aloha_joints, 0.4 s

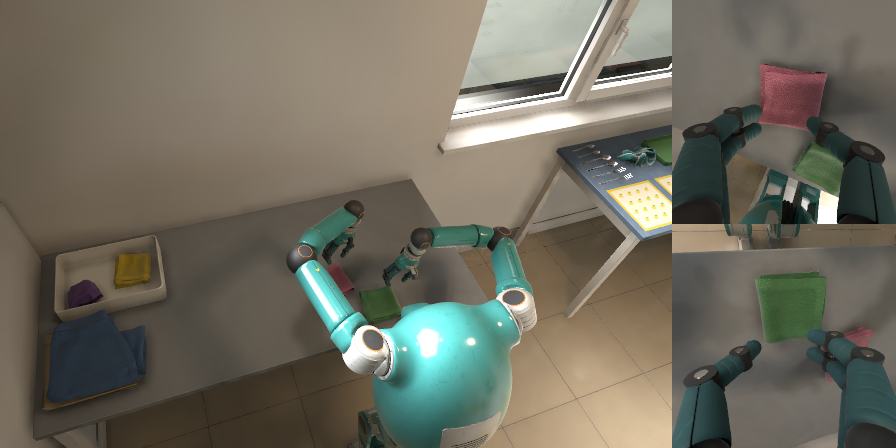R joints 78 45 -58 120 83 -89 -2, 365 -34 143, 1 21 -98, 0 98 21, 50, tips 0 -34 146, 12 33 147, -12 33 147. L joints 100 43 -84 81 -86 94 -17, 515 151 153, -6 23 -97, 26 -94 -23, 50, tips 0 34 145, 12 -33 146, -12 -33 147. Torso joints 475. Base. Camera -456 560 1567, 60 -25 -76, -30 -95 7
[1.746, 0.758, -1.474, 1.409, -1.500, 1.642, -0.302, 0.40, 0.000, 0.034, 0.145, 0.012, -0.033, 0.146, -0.012, -0.033, 0.147, 1.356, 0.783, -1.013, 2.086, 1.449, -1.548, -0.043, 0.40, 0.000, -0.034, 0.146, 0.012, 0.033, 0.147, -0.012, 0.033, 0.147, 0.475, 0.000, 0.000, 0.000]

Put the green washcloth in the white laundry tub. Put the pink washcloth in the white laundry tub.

[1.695, 0.701, -1.498, 1.392, -1.546, 1.586, -0.285, 0.40, 0.000, 0.034, 0.145, 0.012, -0.033, 0.146, -0.012, -0.033, 0.147, 1.291, 0.771, -1.065, 2.105, 1.358, -1.506, -0.028, 0.40, 0.000, -0.035, 0.146, 0.012, 0.032, 0.147, -0.012, 0.033, 0.147, 0.475, 0.000, 0.000, 0.000]
